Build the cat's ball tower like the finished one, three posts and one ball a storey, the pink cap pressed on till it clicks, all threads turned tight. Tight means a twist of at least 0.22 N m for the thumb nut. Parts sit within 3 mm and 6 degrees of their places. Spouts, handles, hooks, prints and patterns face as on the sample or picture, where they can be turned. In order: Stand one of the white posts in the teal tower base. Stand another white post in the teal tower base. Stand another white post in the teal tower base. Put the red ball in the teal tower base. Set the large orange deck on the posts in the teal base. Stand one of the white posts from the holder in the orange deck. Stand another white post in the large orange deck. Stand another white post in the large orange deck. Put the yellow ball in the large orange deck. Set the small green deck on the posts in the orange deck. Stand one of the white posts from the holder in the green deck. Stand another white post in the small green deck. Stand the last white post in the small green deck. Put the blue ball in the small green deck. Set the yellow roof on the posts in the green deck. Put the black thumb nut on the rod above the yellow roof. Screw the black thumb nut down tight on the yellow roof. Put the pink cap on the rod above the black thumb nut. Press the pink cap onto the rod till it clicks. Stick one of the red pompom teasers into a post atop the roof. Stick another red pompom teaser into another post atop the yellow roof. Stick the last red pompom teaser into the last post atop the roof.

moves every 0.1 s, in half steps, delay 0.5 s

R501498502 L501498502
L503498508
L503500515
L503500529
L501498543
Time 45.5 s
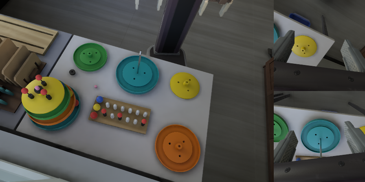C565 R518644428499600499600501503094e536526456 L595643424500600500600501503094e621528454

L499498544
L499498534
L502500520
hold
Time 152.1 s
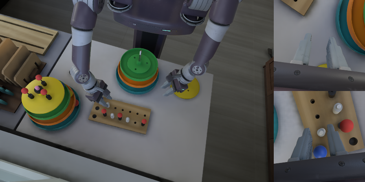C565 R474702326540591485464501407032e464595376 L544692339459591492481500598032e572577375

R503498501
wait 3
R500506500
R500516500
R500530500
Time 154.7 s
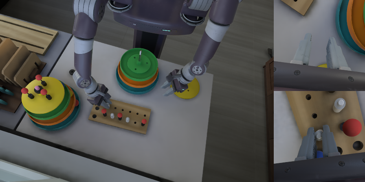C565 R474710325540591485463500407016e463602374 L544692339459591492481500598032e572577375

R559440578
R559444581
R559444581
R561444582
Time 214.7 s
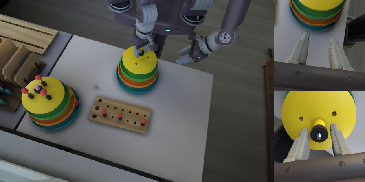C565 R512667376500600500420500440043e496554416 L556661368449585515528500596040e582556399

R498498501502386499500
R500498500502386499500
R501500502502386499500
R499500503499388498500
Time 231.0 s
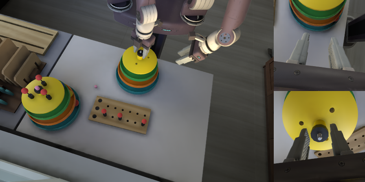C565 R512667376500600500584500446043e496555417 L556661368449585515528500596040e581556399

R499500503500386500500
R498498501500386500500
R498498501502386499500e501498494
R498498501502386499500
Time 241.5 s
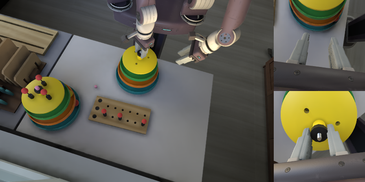C565 R513668376500600500446500584032e496556416 L556661368449585515528500596040e582556399

R498498504501614502500
R498498504501614502500
R498498504499614503500
R498498504499614503500e504496495 Le500502500
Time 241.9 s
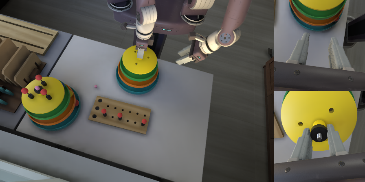C565 R513668376501600500525500597032e496556416 L557661368449585515528500596040e582556399

R498498504499614503500
R498498504501614502500
R498498504501614502500
R498498504499614503500
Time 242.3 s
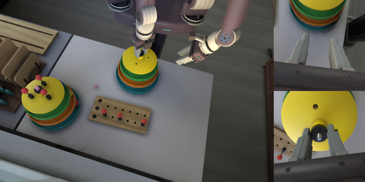C565 R512668376501600500588499548032e496556416 L556661368449585515528500596040e582556399

R499498503499614503500
R499498503499616503500
R499498503500616500500
R499498503500612500500
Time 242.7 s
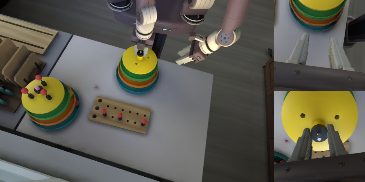C565 R512668376500600500595500469032e496555415 L556661368449585515528500596040e582556399

R499498503500588500500
R499498503498562501500
R499498503500476500500
hold
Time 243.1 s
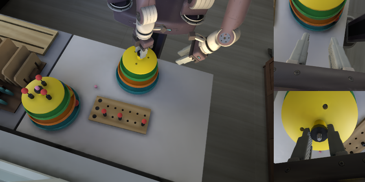C565 R512668376500600500542500409032e497555415 L556661368449585515528500596040e582556399

hold
hold
hold
R499498503500498500514
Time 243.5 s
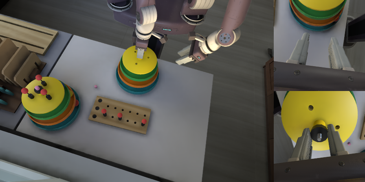C565 R512668376500600500481500402033e496555416 L556661368449585515528500596040e582556399

hold
hold
hold
R498494501
R498480501502500499500
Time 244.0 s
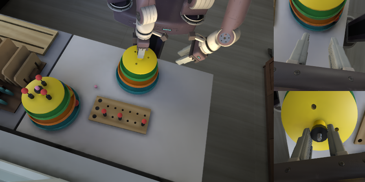C565 R512668376500600500500500400032e496555416 L556661368449585515528500596040e582556399

R498460501
R498436501
R490434500500502500488
R475458493499504496500
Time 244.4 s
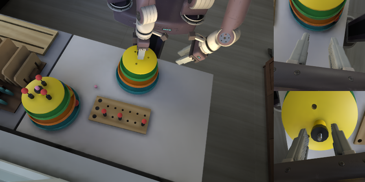C565 R512668377500600500501500400046e496555416 L556661368449585515528500596040e582556399

R455492485500506490500
R434524475501508487500
R421544470501510484500
R417556468499510484500
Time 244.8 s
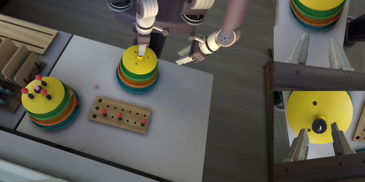C565 R512658376501600500501500400044e494552421 L556661368449585515528500596040e582556399

R417560468497510482500
R418566469497510485500
R421570470497510485500
R425574472496510488500
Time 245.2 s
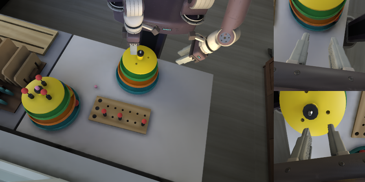C565 R501658372508600500496501400034e489551422 L556661368449585515528500596040e582556399

R427578472496510488500
R431582475496508488500
R432584476496508488500
R434586475495508489500
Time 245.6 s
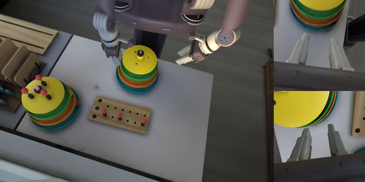C565 R484671365521598499489501401034e480558409 L556661368449585515528500596040e582556399

R437586476495508489500
R446586479496508491500
R461576486497506495500
R481556494
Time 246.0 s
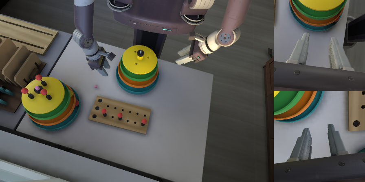C565 R469688360531595496483501401034e467571396 L556661368449585515528500596040e582556399

R494534499498502501500
hold
hold
hold
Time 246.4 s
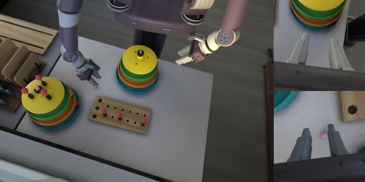C565 R457706355538592492478501403034e453589388 L556661368449585515528500596040e582556399

hold
hold
hold
R502500499
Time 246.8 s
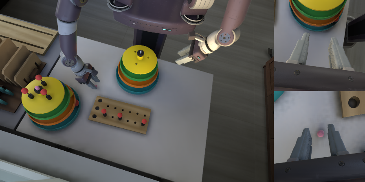C565 R455712354538592491477500403034e449597386 L556661368449585515528500596040e582556399

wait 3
R499508503
R498518504
R498522504
R499520503
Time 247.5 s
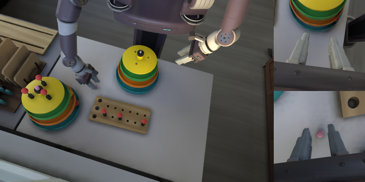C565 R455712354538592491477500403034e450597386 L556661368449585515528500596040e582556399

R501514502
R501506502
hold
hold
R501498502499500498466
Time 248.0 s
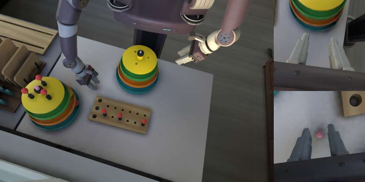C565 R455715354538592491477500403034e449600385 L556661368449585515528500596040e582556399

hold
hold
hold
R501496502
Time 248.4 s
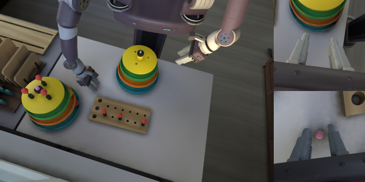C565 R455717354538592491477500403034e449602385 L556661368449585515528500596040e582556399

R501486502
R501470502
R508444504
R520422511
R540412519
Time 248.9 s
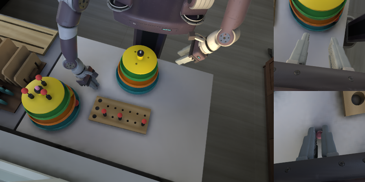C565 R455717354539592491477500403014e448602385 L556661368449585515528500596040e582556399

R557412526
R567414529
R569416530502500499500
R570416531
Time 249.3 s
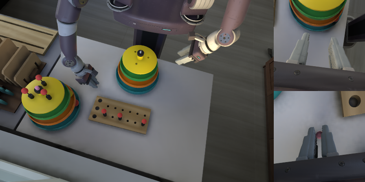C565 R455711354538592490476500403014e449596387 L556661368449585515528500596040e582556399

R572416533
R573418532
R574422534
R576424535
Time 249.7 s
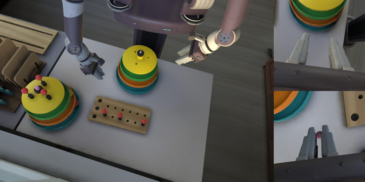C565 R465694359538592490476499403014e458579393 L556661368449585515528500596040e582556399

R577426534
R577428534
R576432535502498499500
R566450532
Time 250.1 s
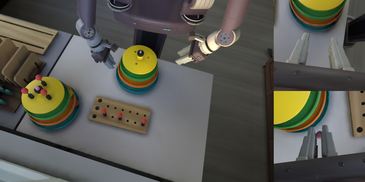C565 R480677365538592490476499403014e470564405 L556661368449585515528500596040e582556399

R553472524
R532498514e509494503
R516516506e504500485
R505516504e503502486
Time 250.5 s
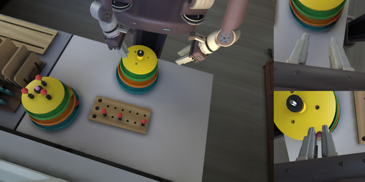C565 R496661371538592490476499403014e481554419 L556661368449585515528500596040e582556399

hold
hold
hold
hold
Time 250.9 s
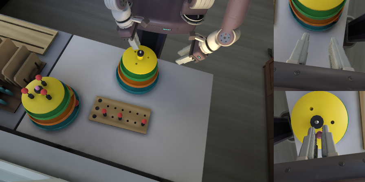C565 R507655376538592491477500403014e485550427 L556661368449585515528500596040e582555399

R500500500
R504500499
R510500500
R513500501
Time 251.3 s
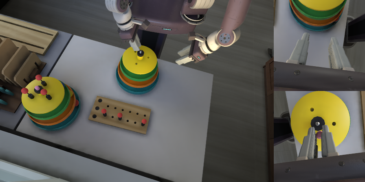C565 R508657376538592491477500403014e485551426 L556661368449585515528500596040e582555399

R511500502
R511500502
R510500500
R512500499
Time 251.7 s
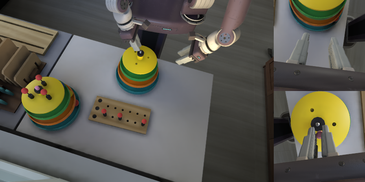C565 R508657376538592491477500403014e485551425 L556661368449585515528500596040e582555399

R512500499
R510502500
R507504503
R502504503
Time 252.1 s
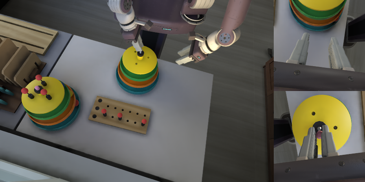C565 R511658376538592491477500403014e486551425 L556661368449585515528500596040e582555399

R500504500
R498506501
R498508501
R498508501
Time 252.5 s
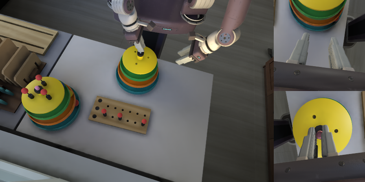C565 R513658376538592491477500403014e486551424 L556661368449585515528500596040e582555399

R501506502
R501506502
R499506503
R498504501
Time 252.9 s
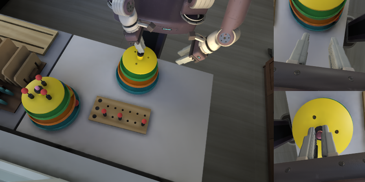C565 R513660376538592491477500403014e487552423 L556661368449585515528500596040e582555399

R500502500
hold
hold
R501506502
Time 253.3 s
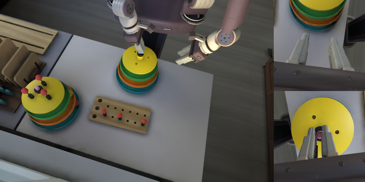C565 R513662376538592491477500403014e487552422 L556661368449585515528500596040e582555399

R499510503
R499514503
R498516501
R499520503
R501520502
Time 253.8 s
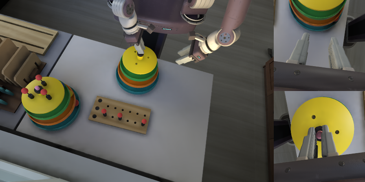C565 R513662376539592491477500403014e487553421 L556661368449585515528500596040e582555399

R501518502
hold
hold
R499500498500500500500
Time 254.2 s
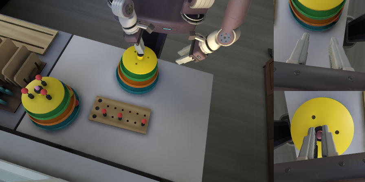C565 R513662376539592490477500403014e487553421 L556661368449585515528500596040e582555398

hold
hold
R500500500
R498500501500500500500
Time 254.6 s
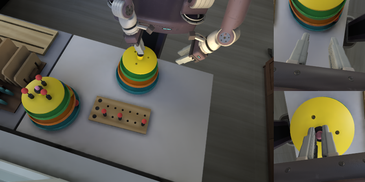C565 R513663376539592490477500403014e487553421 L556661368449585515528500596040e582555398

hold
hold
R500500500
R498498501
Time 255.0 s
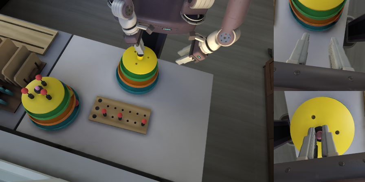C565 R513663376539592491477500403014e487553421 L556661368449585515528500596040e582555399

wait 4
R498500501500500500512
hold
hold
hold
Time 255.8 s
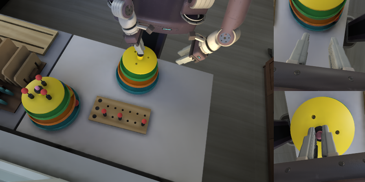C565 R513663376539592491477500403014e487553421 L556661368449585515528500596040e582555399

R501494502
R501484502
R502478503499500503500
R499482503500500507500
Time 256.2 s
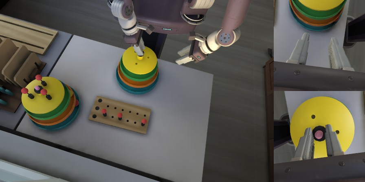C565 R513663376539592491477500403026e487553421 L556661368449585515528500596040e582555399

R498488501503500515500
R497494502506500523500
R497496502508498529500
R497498502507498531500
R496498501507500531500
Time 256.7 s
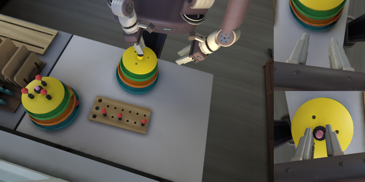C565 R513660376539592491477500403026e487552423 L556661368449585515528500596040e582555399

R494496502506502530500
R494496502504502524500
R496496501503500518500
R498498501502500510500
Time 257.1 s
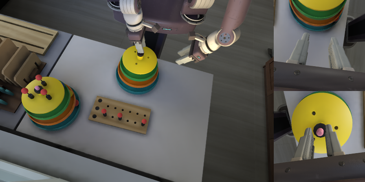C565 R513659376525597494477500403026e489550423 L556661368449585515528500596040e582555399

hold
hold
hold
R498500501500500500474
